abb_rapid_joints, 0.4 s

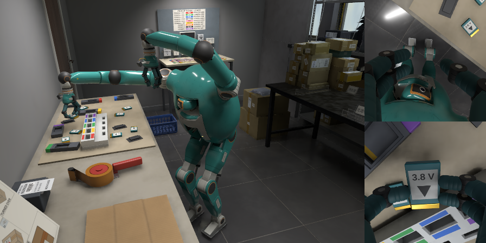R joints 93 76 -52 49 -96 99 -30, 584 -544 85, 1 -1 -100, -91 -41 0, 32, tips 0 -26 130, 12 23 131, -12 23 131. L joints 152 41 -78 90 -51 98 -4, 371 -41 308, 0 0 -100, 0 -100 0, 38, tips 0 28 145, 12 -27 146, -12 -27 146. Torso joints 399. Base. Camera 1235 940 637, -68 -62 -38, -66 75 -3
T_ROB_R: MoveAbsJ [92.7,76.5,-52.1,48.9,-95.7,98.7,-30.1], vmax, fine, tool0;
T_ROB_R: g_MoveTo 32.2;
T_ROB_R: Set_thumb [0.0,-26.5,129.8];
T_ROB_R: Set_index [11.5,22.8,130.9];
T_ROB_R: Set_middle [-11.5,22.8,131.0];
T_ROB_L: MoveAbsJ [151.9,40.9,-78.3,90.1,-50.5,97.9,-4.0], vmax, fine, tool0;
T_ROB_L: g_MoveTo 38.0;
T_ROB_L: Set_thumb [0.0,28.1,145.1];
T_ROB_L: Set_index [11.5,-27.0,146.2];
T_ROB_L: Set_middle [-11.5,-27.0,146.2];
Set_torso [398.7];
Set_base [0.0,0.0,0.0];

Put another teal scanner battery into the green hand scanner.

T_ROB_R: MoveAbsJ [92.6,76.5,-52.1,48.8,-95.6,98.6,-30.2], vmax, fine, tool0;
T_ROB_R: g_MoveTo 17.2;
T_ROB_R: Set_thumb [0.0,-20.5,127.5];
T_ROB_R: Set_index [11.5,18.0,129.2];
T_ROB_R: Set_middle [-11.5,18.0,129.4];
T_ROB_L: MoveAbsJ [151.9,40.7,-78.4,89.9,-50.5,98.0,-4.1], vmax, fine, tool0;
T_ROB_L: g_MoveTo 38.1;
T_ROB_L: Set_thumb [0.0,28.4,145.2];
T_ROB_L: Set_index [11.5,-27.1,146.1];
T_ROB_L: Set_middle [-11.5,-27.1,146.1];
Set_base [-1.3,-15.9,5.7];
